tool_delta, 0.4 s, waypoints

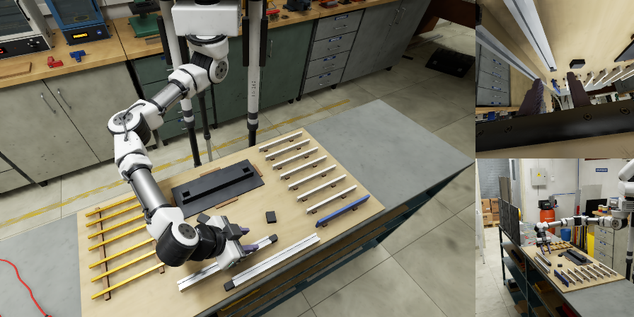R 19 603 244, 63 71 31, -45 0 89, 40. Base. Camera 695, -1 75 66, 100 2 0

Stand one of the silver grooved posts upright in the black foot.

R557496489500499501500 B500500500
